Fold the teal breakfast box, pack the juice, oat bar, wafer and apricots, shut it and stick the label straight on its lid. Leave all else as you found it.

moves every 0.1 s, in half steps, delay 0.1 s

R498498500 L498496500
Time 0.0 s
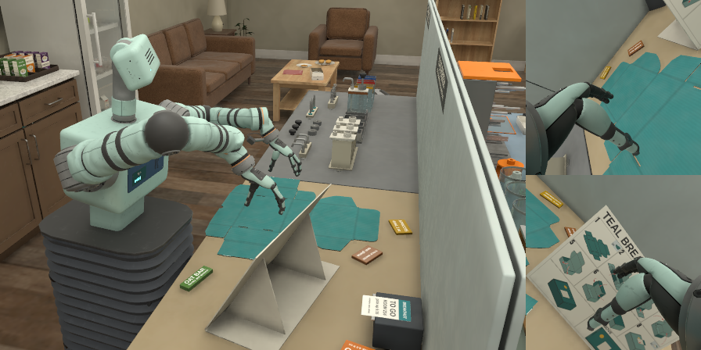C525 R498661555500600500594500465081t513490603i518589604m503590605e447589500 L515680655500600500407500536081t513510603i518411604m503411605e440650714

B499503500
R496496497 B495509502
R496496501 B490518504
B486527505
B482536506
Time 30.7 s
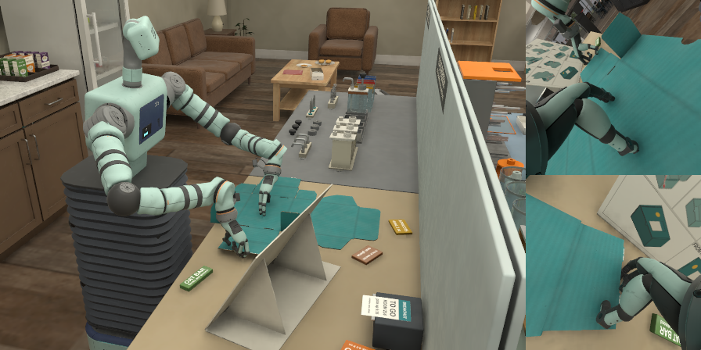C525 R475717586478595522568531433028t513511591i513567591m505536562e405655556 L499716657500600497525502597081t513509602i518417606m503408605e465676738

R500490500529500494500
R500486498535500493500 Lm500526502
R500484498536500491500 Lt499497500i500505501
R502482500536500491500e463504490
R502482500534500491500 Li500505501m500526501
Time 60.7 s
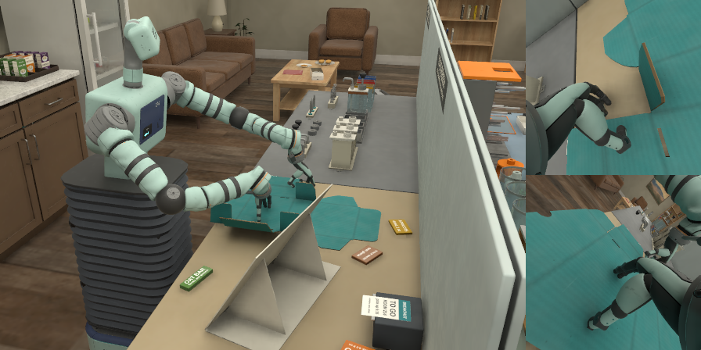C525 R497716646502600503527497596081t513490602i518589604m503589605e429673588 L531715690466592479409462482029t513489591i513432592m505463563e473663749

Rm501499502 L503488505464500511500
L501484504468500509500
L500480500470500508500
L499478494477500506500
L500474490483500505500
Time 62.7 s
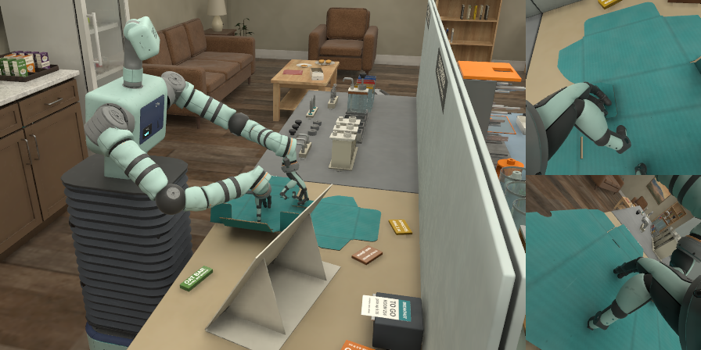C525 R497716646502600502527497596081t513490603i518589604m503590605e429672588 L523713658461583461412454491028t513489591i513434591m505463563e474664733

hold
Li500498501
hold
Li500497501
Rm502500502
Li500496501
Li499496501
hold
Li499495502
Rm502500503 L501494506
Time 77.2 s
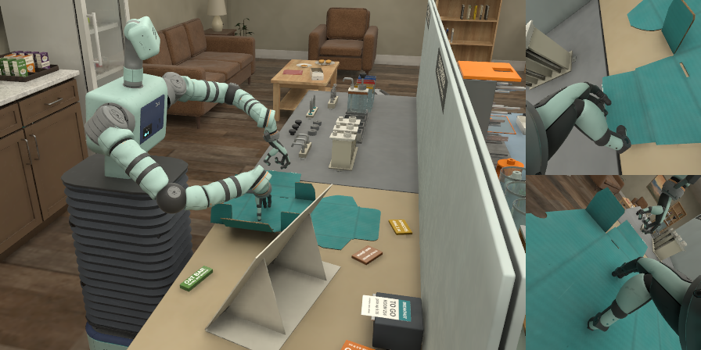C525 R497716648502600503526497596081t513489602i517582606m503590605e429673589 L509706718468593483409465479029t513489591i513432591m505463563e463647783

Rt498506501 L513546547517500497500
Ri500497501 L505536521
Rt498505500i500495501 L500526498
L499516492
Ri501497501 L498510488t499500500
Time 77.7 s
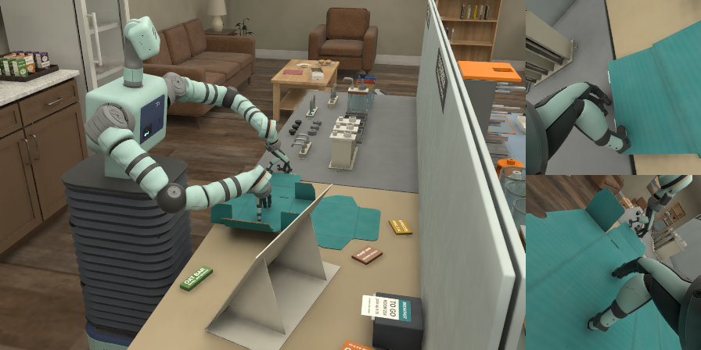C525 R497716648502600503526497596081t512489602i517581606m503589605e429673589 L511717726470595492408469475029t513489591i513432591m505463563e461651784

Ri501496501m501470501 L496504475t498500500
Rt499505501i501497501 L495500469
Rt499505501i501498500m501471501 L495500479t500500499
L497498491496500501500t501500500
L500492498483500505500i500500501
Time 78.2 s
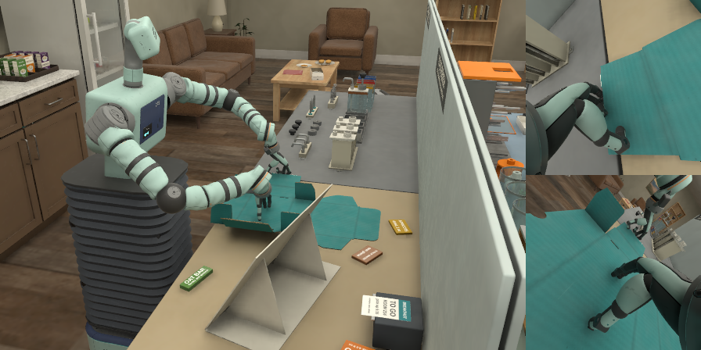C525 R497716648502600503526496596081t512490602i518581606m504589605e429673589 L510717722470595491408469475029t512489591i513432591m505463563e462653781

L502486500470500508500
Ri500497501m501472501 L502484500464500509500
Rt499505501 L500484500464500511500
L502484502464500509500
Rt500505501i499499500 L502484500466500509500
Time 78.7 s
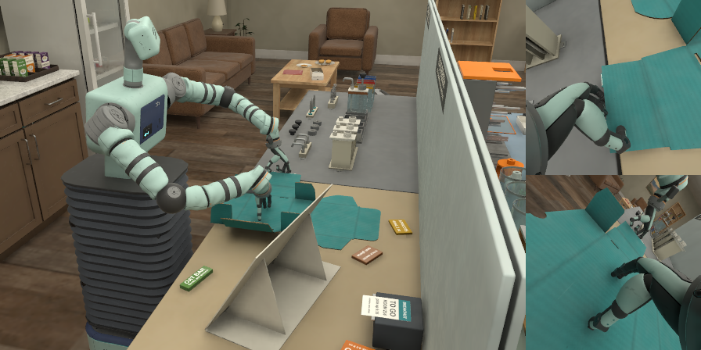C525 R497716648502600503526496596081t512490602i518580606m504589605e429673589 L510714721463586465411456486029t513489591i513432592m505463563e457651787

Rm501473501 L501480496469500507500
Ri499500500 L501474492473500506500
L500470488481500505500
L497470483487500504500
Ri500500499 L495468477
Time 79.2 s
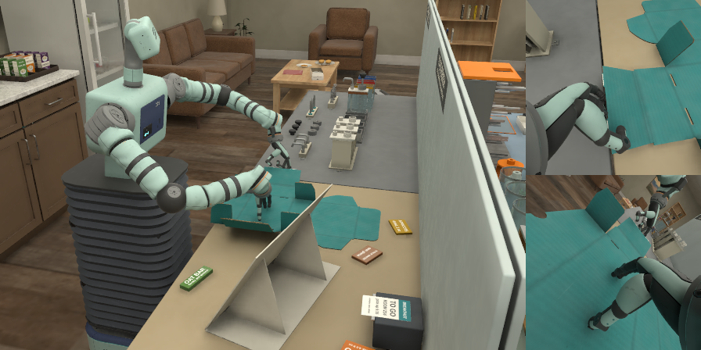C525 R497716648502600503526497596081t513490602i517581606m504589605e429673589 L509707720458573446414449498029t513489591i513432592m505463563e453650791

Rt500504500i500501499m501473501 L494468471i500500499
L493468469
Ri500502500m501474501 L494470473
Ri500505500 L498478486
Ri500506499 L499480492
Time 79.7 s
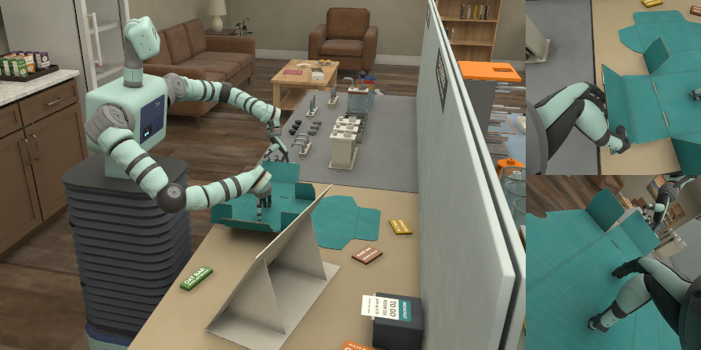C525 R497716648502600503526496596081t513490602i517583606m504589605e429673589 L508699713458572444414449499029t513489591i513432591m505463563e455647791

Ri500505499 L497464481504500501500
L492444462508500499500
L486432437513500496500i500501500
L481432416517500495500
Rt500505501m501475501 L479444402521502495500
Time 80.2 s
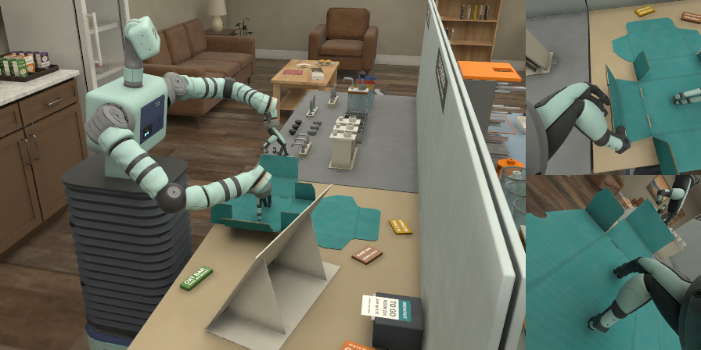C525 R497716648502600503526496596081t513490602i518589604m504589605e429673589 L505686703460576450413451494029t513489591i513432591m505463563e460642788

L480458406519502497500
L488478446510500498500
L497492481i500501501
Rt500505501m500475501
hold
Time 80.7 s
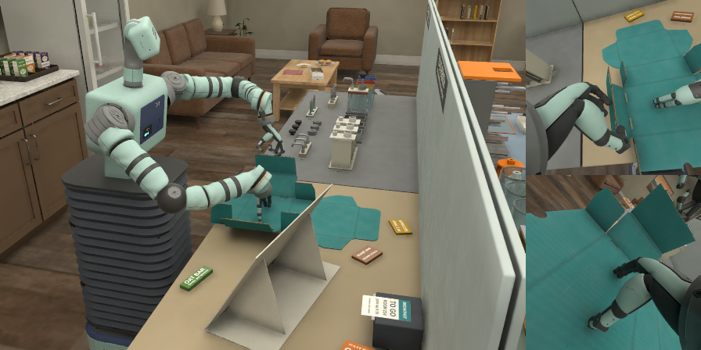C525 R497716648502600503526497597081t513490602i518589604m504589605e429673589 L501679689462583458412454490029t513489591i513432592m505463563e472637775

L500500498i500501500
hold
Rt501505501
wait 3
Rm501476502
Li500500499
hold
hold
Rt501504501
hold
Rm500476502
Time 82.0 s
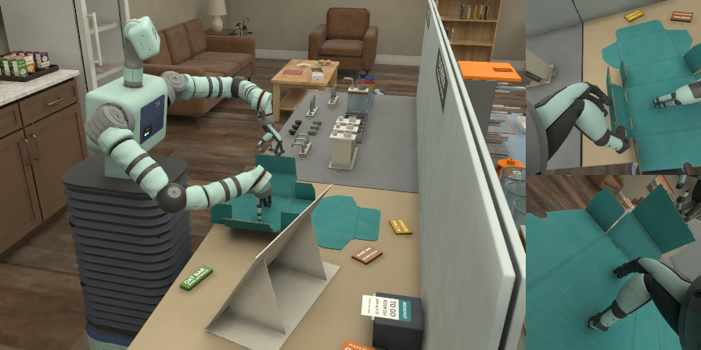C525 R497716648502600503526497597081t513491602i518589604m504589605e429673589 L501679689462582458412454490029t513489591i513433591m505463563e471637775

hold
hold
Rt502503500m500477501 Li500500501
hold
hold
Rm500477502
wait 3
Rt502504501
hold
hold
Rt503504501
Rm501478502 Li500499500
hold
hold
Rm500478503
hold
hold
Rt503503500
hold
Li500501500
hold
hold
Rm500477502
Rt503503501
hold
hold
Rm500478502
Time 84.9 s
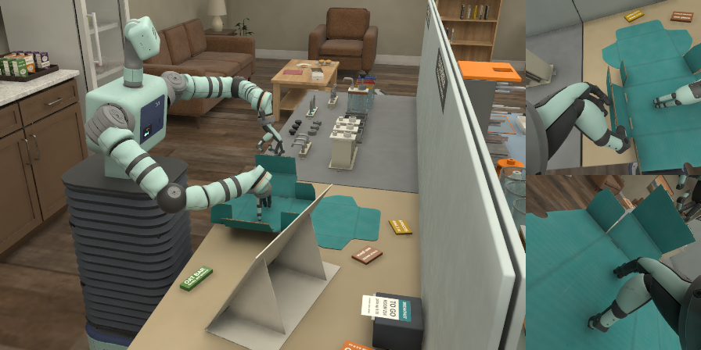C525 R497716648502600503525497597081t513491602i518589604m504589605e429673589 L501679689462582458412454490029t513489591i513432591m505463563e471637775

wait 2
L506506515504500501500
L512518542508500499500
L518532566510500498500
Rt504503500 L524544583515500496500
L529548586517500497500e471512532
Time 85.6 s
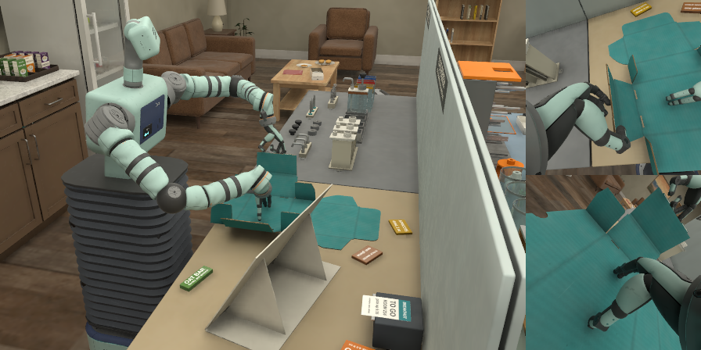C525 R497716648502600503525497597081t513491602i518589604m503590605e429672589 L504683698463585462411455488029t513489591i513433591m505463563e468637780

L537546577517500497500
L552516543515500496500
L569468497
L577440461503506496500
Rt504503501 L577434447499518494500
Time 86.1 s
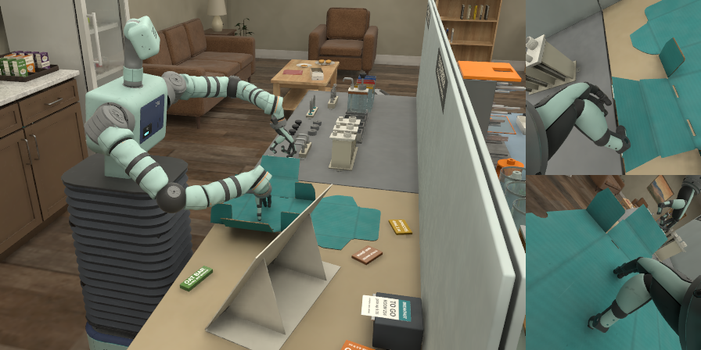C525 R497716648502600503525497597081t513491602i518589604m503590605e429672589 L517689713465590473410459483029t513489591i513433591m505463563e467638781

L561450449498534490500
Rt503504501 L534476453496552485500
L515494454495562483500
Rm500479502 L509500457493566483500
L506502459493566483500
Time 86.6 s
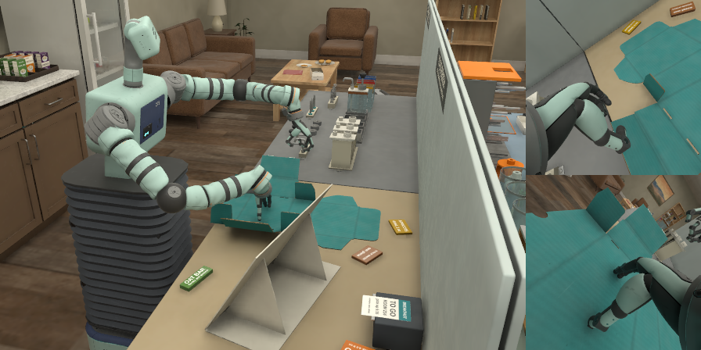C525 R497716648502600503525497597081t513491602i518589604m504590605e429672589 L530679701465592483407468519029t513489591i513433591m505463563e475639768

L505502458493564483500
L505502458493564483500
L506504460495566483500
L506504460495566483500
L504502460495564483500
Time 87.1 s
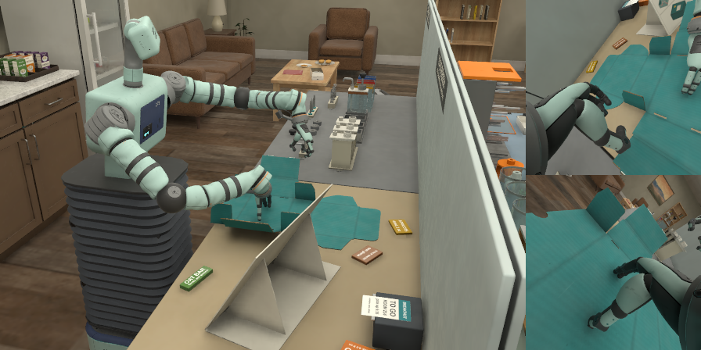C525 R497716648502600503525497597081t513491602i518589604m504590605e429672589 L531680691474597497433485573029t513489591i513433591m505463563e477646760

L504502460495564483500
L504504462495566483500
L506504462493566483500
Rt503503501 L506502462495566483500
L504502464496560485500
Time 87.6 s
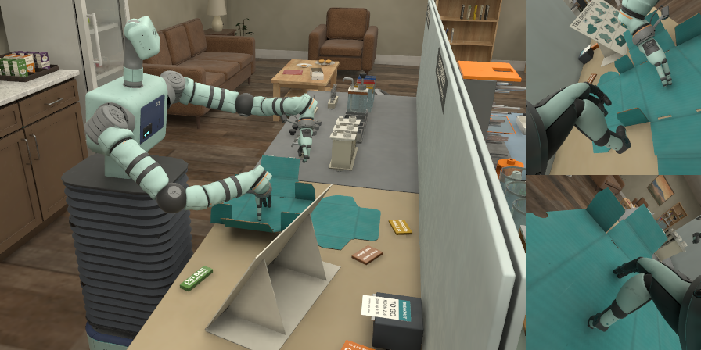C525 R497716648502600503525497597081t513491602i518589604m504590605e429672589 L533681681490599501488497599029t513489591i513433591m505463563e480648746

L503502470496550487500
L503502480497532491500
L502500490499514496500
Rt504503500
hold
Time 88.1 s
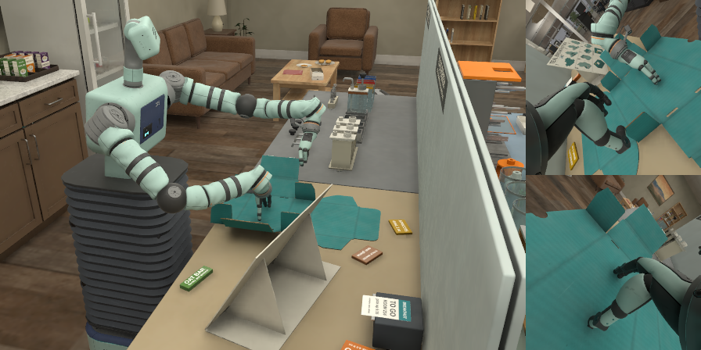C525 R497716648502600503525497597081t513491602i518589604m504590605e429672589 L534682674500600499526501597029t513489591i513433591m505463563e481645733

hold
Rm499479502
hold
Li500499501
Lt501502504i500496506m500500505
Rm500479502 Lt501508511i501489512m499495522
Lt501516512i502483511m498474537
Lt499518508i504487507m498453536
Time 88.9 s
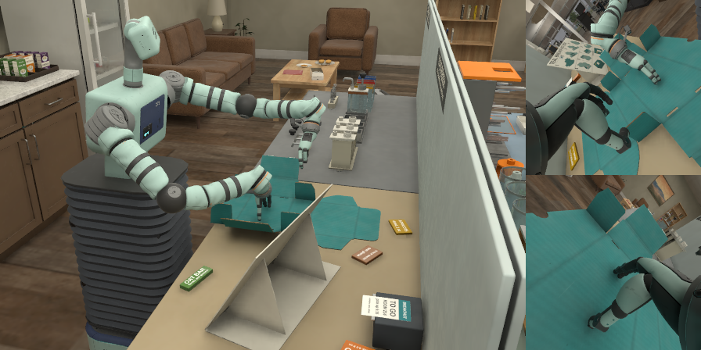C525 R497716648502600503525497597081t513491602i518589604m503590605e429672589 L534682674500600500526500597039t514494599i513424601m505462577e481645733

Lt501512503i504491501m499457520
Lt499505500m501471505
Lt499502499m501486499
hold
hold
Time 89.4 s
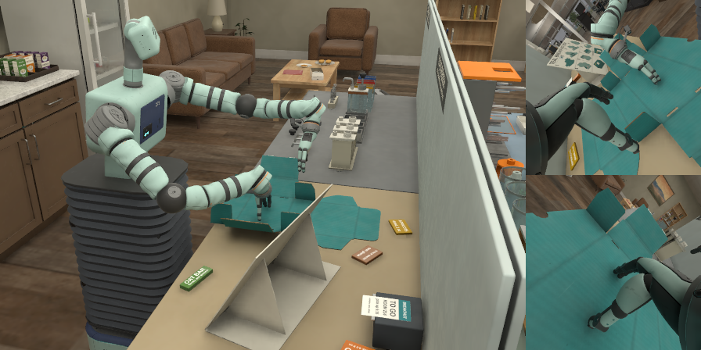C525 R497716648502600503525497597081t513491602i518589604m503590605e429672589 L534682674500600500526500597081t513509604i517411604m503412605e481645733

Lt500501500
hold
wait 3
Rt504504501
Lt500499500i500502501m500502500
L500508498t500497501i500504501
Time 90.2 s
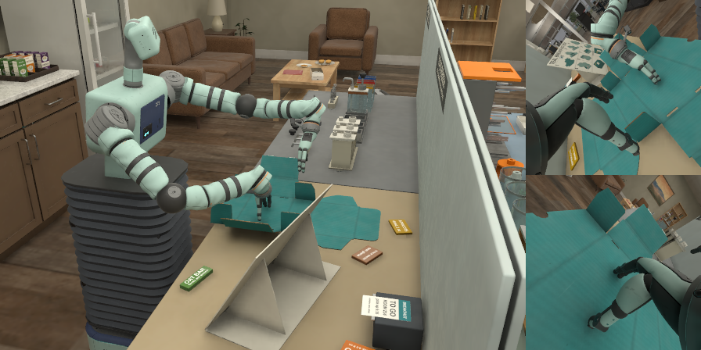C525 R497716648502600503525497597081t513491602i518589604m503590605e429672589 L534682674500600500526500597081t513510603i517411604m504410605e481645733

L500518498t500499500
L502522498t500495501
L502524498t500489502i500504501m500503500
L500524500t500496500i500503500m500504500
L500522500t500497500i500504500m500506500
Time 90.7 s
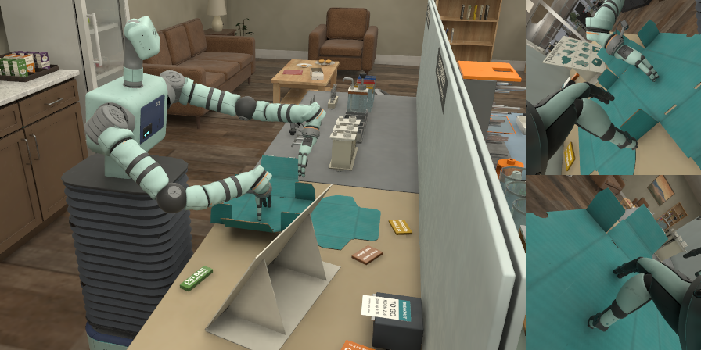C525 R497716648502600503525497597081t513491602i518589604m503590605e429672589 L534687675500600500526500597075t513502605i517417606m504413605e481647732

Rt504503501 L500522498m500506500
L500524498t500495500i500502500m500502500
L502524498t500485501i500509501m500505501
L502522498t500498500i501503500m500504500
L500522498t500500499i501503499m500505500
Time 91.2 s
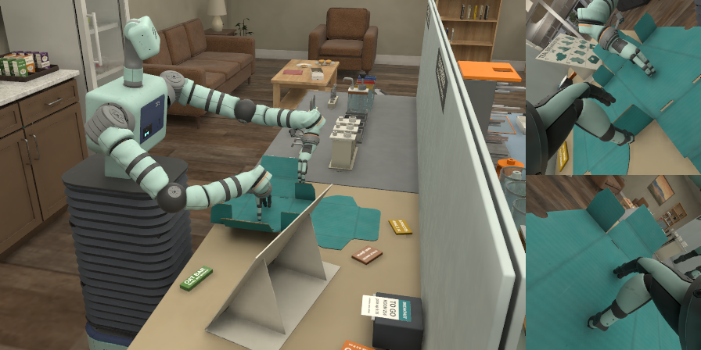C525 R497716648502600503525497597081t513491602i518589604m503589605e429672589 L534694675500600500526500597059t513494605i517424606m504420605e480650731

Rt504503500 L500524498t500501500i500499500m500501500
L500524500t500488499i500506500m500503500
Rm500479503 L500522500t500497500i500504500m500504500
L500522498t500498500m500505500
L500522498i500502500m500505500
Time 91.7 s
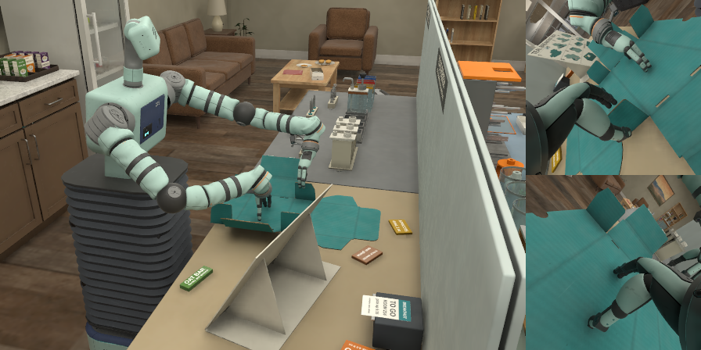C525 R497716648502600503525497597081t513491602i518589604m503590605e429672589 L534701675500600500526500597050t513490605i518429606m504426605e479652730

L500514498t500495500i500503500m500501500
Lt500501500i500501500m500501500
Lt500501500m500501500
Lt500500499i500502500
Rm500478502 Lt500496500i500505500m500505500
Lm500505500
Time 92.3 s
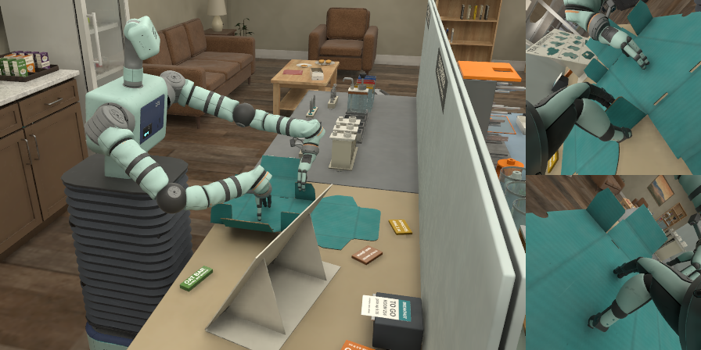C525 R497716647502600503525497597081t513491602i518589604m504590605e429672589 L534703675500600500526500597046t513489604i518432605m504430605e479653728

Lt500495500i500505500m500505500
Lt500496500i500505500m500505500
Lt500496500i500505500m500505500
Lt500496500i500506500m500505500
Lt500496500i500506500m500505500
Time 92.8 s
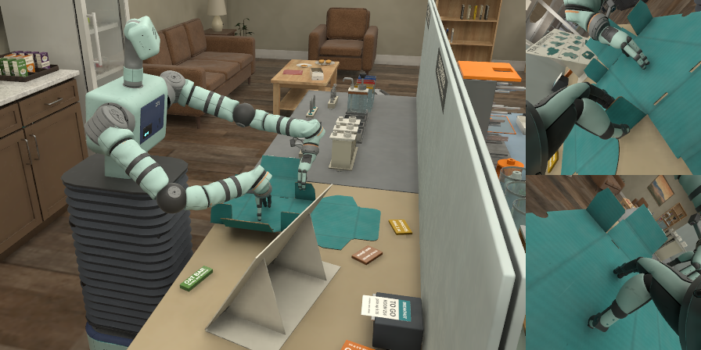C525 R497716647502600503525497597081t513491602i518589604m504590605e429672589 L534703675500600500526500597032t513483605i518440605m504438605e479653728

Lt500496500i500506500m500505500
Lt500495500i500506500m500505500
Lt499495500i500506500m500505500
Lt499495500i500506500m500505500
Lt500495500i500506500m500505500
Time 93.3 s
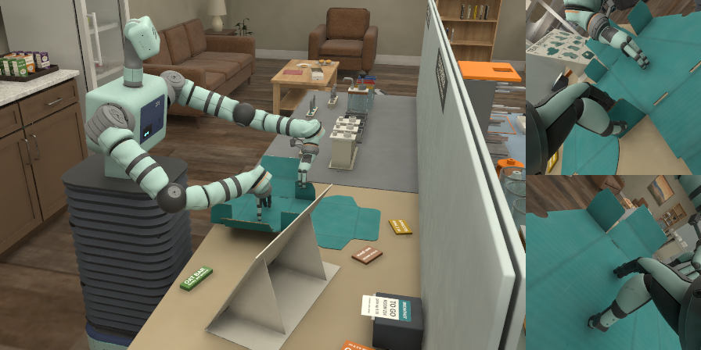C525 R497716647502600503525497597081t513491602i518589604m504590605e429672589 L534703675500600500526500597017t513477605i518449606m504445605e479653728

Lt500495500i500506500m500505500
Lt500495500i500507500m500505500
Lt500494500m500505500
Lt500494500m500506500
Lt500497500m500506500
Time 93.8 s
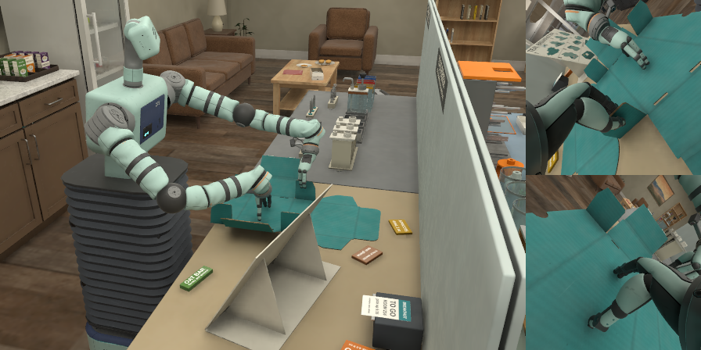C525 R497716647502600503525497597081t513491602i518589604m504590605e429672589 L534703675500600500526500597003t513470605i518456606m504453606e479653728

Lt500495498i499505498m500501499
Lt502484493i499513495m500503497
Lt503473487i498519491m500506495
Rt503503501 Lt504470484i497521488m500508495
Rm499478502 Lt504470484i495522488m500508496
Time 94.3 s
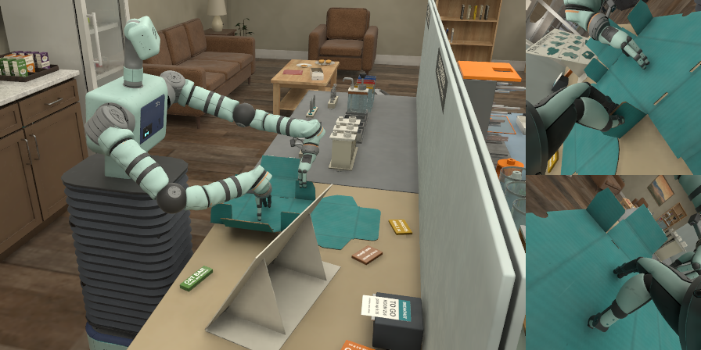C525 R497716647502600503525497597081t513491602i518589604m504590605e429672589 L534703675500600500526500597000t513467604i519458606m504457604e479653728

L494496501501500496500
L483492503499500492500
L473490506498500490500i497523488
L467492507496500487500
L462498508496500487500
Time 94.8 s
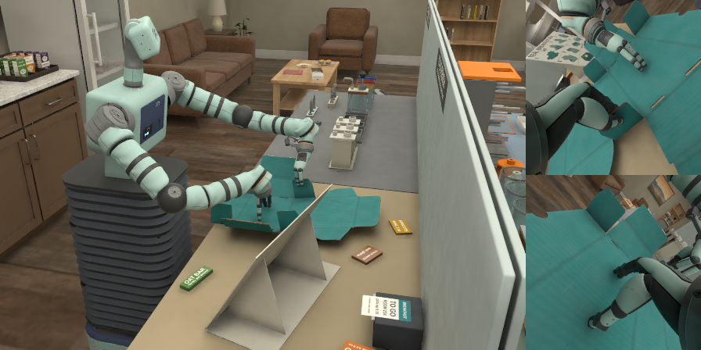C525 R497716648502600503525497597081t513491602i518589604m503590605e429672589 L530702676507600498525500597000t512467604i518458605m503457604e477658737

L458502510496500487500
L456508509496502485500
L456516509496502485500
L460522508496500487500
Rt504502500 L464526509498500488500
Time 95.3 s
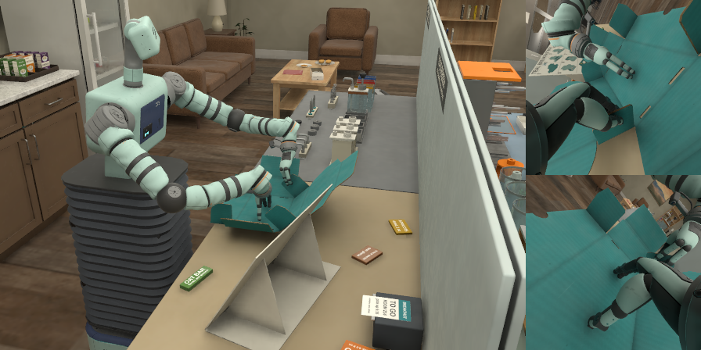C525 R497716648502600503525497597081t513491602i518589604m503590605e429672589 L520703679523597494525500597000t511467604i518458605m503457603e469667753

L471530506498500490500t507470484m501506497
L477530505497500491500
L483528503499500494500
Rt504503501 L490524500501502496500
Rm500479502 L494520499
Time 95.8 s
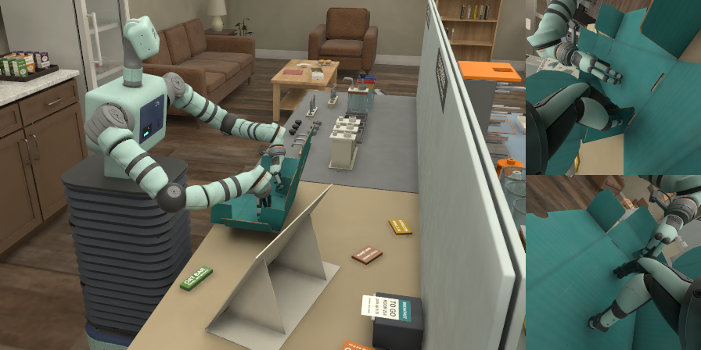C525 R497716648502600503525497597081t513491602i518589604m503590605e429672589 L513708680533594491525500597000t511467604i518458605m503457603e462673761

L498518500
L500514500t507470484i497523487m501506498
Rm501479502
hold
hold
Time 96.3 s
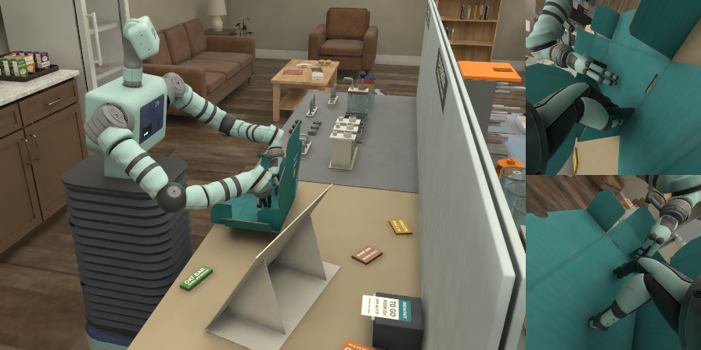C525 R497716648502600502525497597081t513491602i518589604m503589605e429672589 L512710681534594491526500597000t511467604i518458605m503457604e460675761

hold
R496500487
R494470485494502501500t503505501i500498501m500476502
R482456483493500493500t499501502 L502506498
R466454483492500485500t497502502i500495501m500506499
R461464480493500481500t497500501m500515498
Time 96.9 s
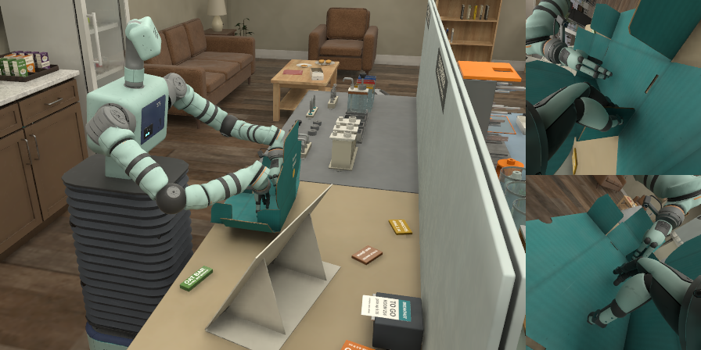C525 R496711645504600500526499597071t516494604i518588605m504568607e428670584 L513710680533594491526500597000t512467604i518458605m503457604e460675761

R461474476493500479500t498504500i500495500m500512498
R466484472495500481500t499503500m500506499
R468490469497500483500m500499500
R471494465496500485500t500502500i500499500e454512473
R473496465496500485500t500511501i500493501m500495500
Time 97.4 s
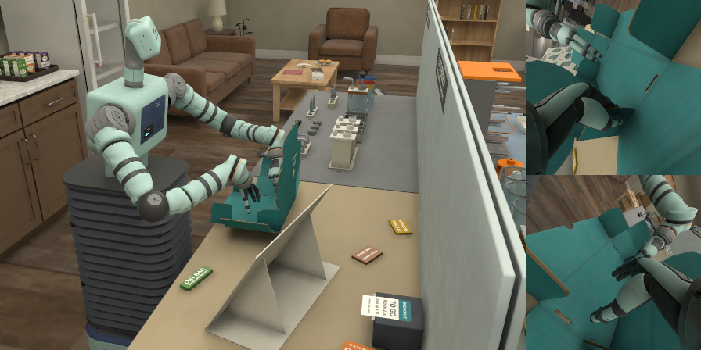C525 R487704638523597494526500597071t513497605i517581605m503581605e416671573 L513710680534594491526500597000t511467604i518458605m503457604e460675761

R471498465494500485500t500504500i500495500 Lt508470484m501505498
R470498469494500485500t500503500i500498500m500499500
R471498477496500485500t500512500i500492500m500496500
R470498483496500485500t500502500i500497500m500495500
R467498491496500485500t500502500i500497500
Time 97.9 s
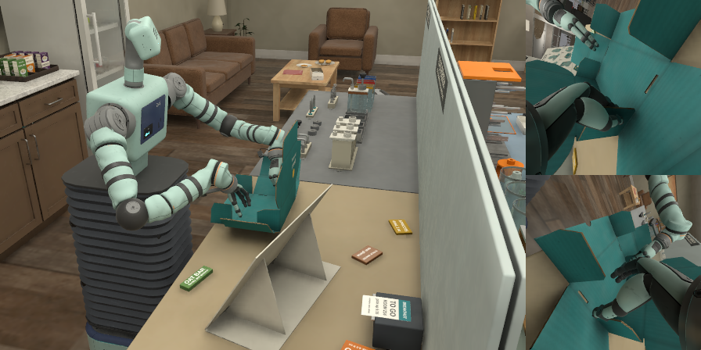C525 R479703629537592490526500597057t513505605i517575606m504576606e403673566 L513710680534594491526500597000t512467604i518458605m504457604e460675761

R466496499496500485500t500499500m500499500
R467496505496500485500t500511498i500493499m500497499
R466496509496500485500t500501500i500497500m500495500 Li497524486
R464498509496500485500t500502500i500496500m500495500
R468498509496500487500t500501500m500499500e462520508
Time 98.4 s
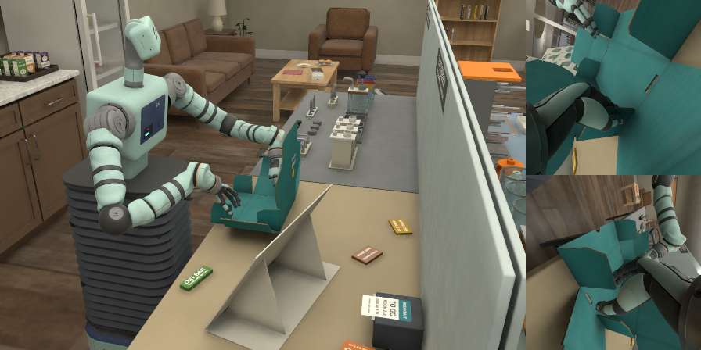C525 R471703629550585486526500596043t513513604i517568605m504570605e391677564 L513710680534594491526500597000t512467604i518458605m504457604e460675761

R481496507t500511498i500493499m500499499e479514507
R494498501500500498500t500501500i500498500m500498500
Rt500506499i500495499m500496500
Rt500496500i500502500m500498500
Rt500499500i501500500m500498500
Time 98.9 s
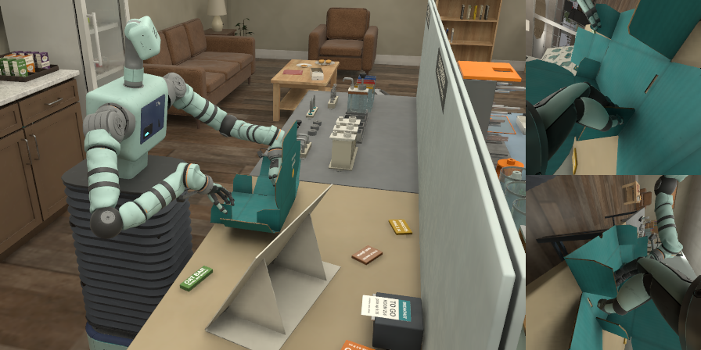C525 R467702630555582485526500596035t513517604i517563605m504566605e386679565 L513710680534594491526500597000t512467604i518458605m504457604e460675761

R498498502
R499498504t500502500i500498500m500498500
R499498504500502500500t500504500i500496500m500496500
Ri500496500m500496500
Rt500504500i500496500m500496500
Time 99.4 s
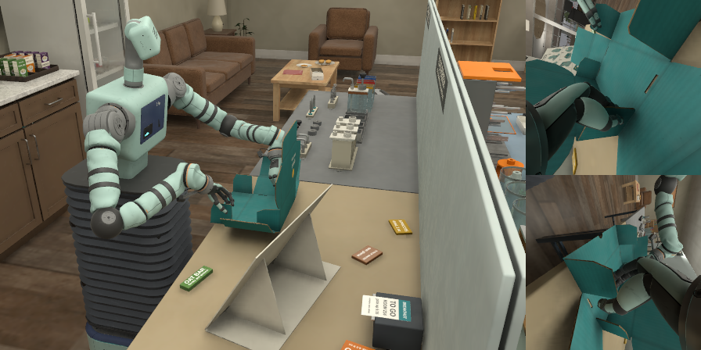C525 R467703630555582485527500596031t513518604i518561605m504562605e386680566 L513710680534594491526500597000t512467604i518458605m504457604e460675761

Rt500503500i500496500m500496500
Rt500503500i500496500m500496500
Rt500503500i500496500m500496500
Rt500503500i500496500m500496500 Lt508470484i497525486m500504499
Rt500504500i500496500m500496500
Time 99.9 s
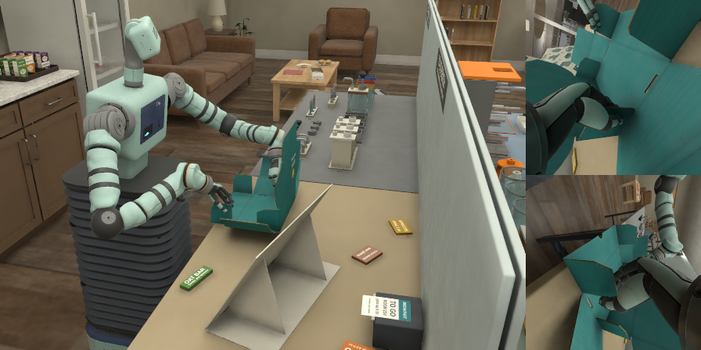C525 R467703630555582485527500596020t513522604i518555605m504556605e386680566 L513710680534594491526500597000t512467604i518458605m504457604e460675761

Ri500496500m500496500
Rt500504500i500496500m500496500
Rt500504500i500496500m500496500
Rt500504500i500496500m500496500
Rt500504500i500495500m500496500
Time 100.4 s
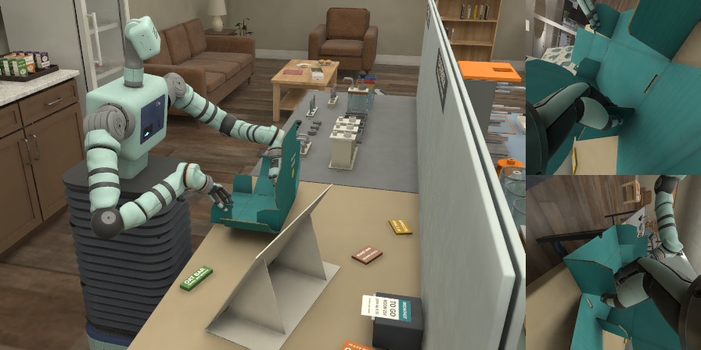C525 R467703630555582485527500596009t513528604i518549605m504550605e386680566 L513710680534594491526500597000t512467604i518458605m504456605e460675761

Rt500504500i500495500m500495500
Rt500504500i500495500m500495500
Rt499504500i500496500m500495500
Rt500505498i499497498m500499499
Rt502516493i499490495m500496497
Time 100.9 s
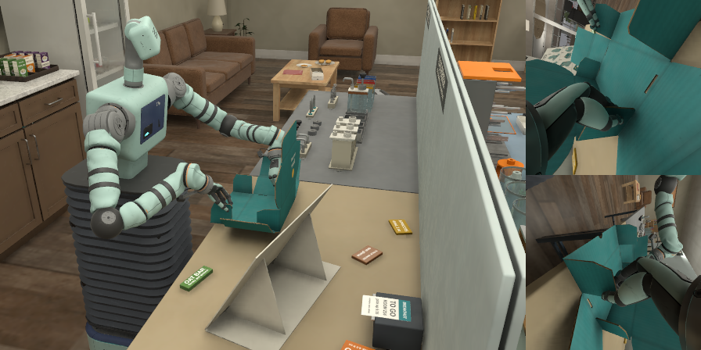C525 R467702630555582485527500596000t513531605i518544606m504544606e386680566 L513710680534594491526500597000t512467604i518458605m504456605e460675761

Rt503526487i498484491m500493495
R500498500t504528485i498482490m500491495
R502502498500500502500i498482490
R509508497503500509500m501491495
R517506497506500525500
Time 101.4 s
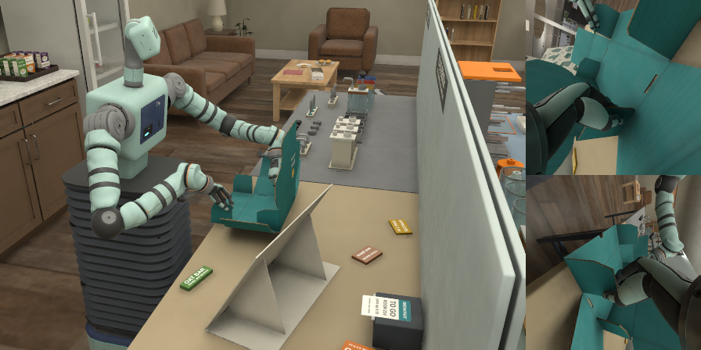C525 R467703630554583485527500596000t513534603i518543605m502544604e386679566 L513710680534594491526500597000t512467604i518458605m504456605e460675761

R526504492508500540500
R536504487512500552500
R543508486517500561500
R549514483519502572500e596462521 Lt509470483i497525485
R551518482519502576500e597470538
